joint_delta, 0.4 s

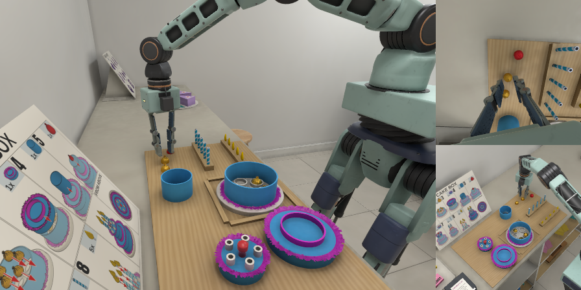R joints 6 69 -28 59 31 58 39, 642 -211 61, 0 0 -100, -95 -30 0, 28. Torso joints 427. Base. Camera 708 508 383, -29 -87 -40, -95 31 2

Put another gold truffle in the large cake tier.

R504517504490502492501508 B500500500
